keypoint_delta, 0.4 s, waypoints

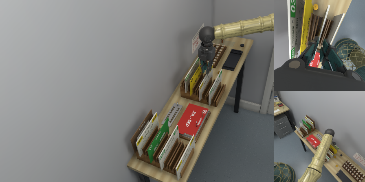R 218 1104 1234, -2 100 -3, 85 0 -52, 15. Base. Camera 1317, -12 70 71, 99 17 0

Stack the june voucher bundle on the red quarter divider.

R498547501503501506504501507
